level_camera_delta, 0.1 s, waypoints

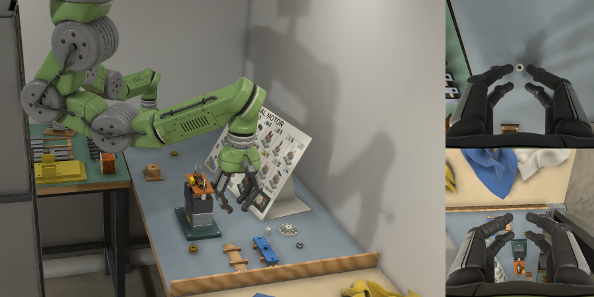R 70 628 1076, 0 100 0, -96 0 -29, 20, tips 18 -18 147, 18 18 146, -18 18 147, -18 -18 147. L -234 874 1932, 0 100 0, 95 0 30, 20, tips 18 18 147, 18 -18 146, -18 -18 147, -18 18 146. Base. Camera 1703, 3 42 91, 100 -7 0

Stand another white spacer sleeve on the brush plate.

R500500500500501500501t500500500i500500500m500500500r500500500 L500508500500500501499t500500500i500500500m500500500r500500500 B500500500
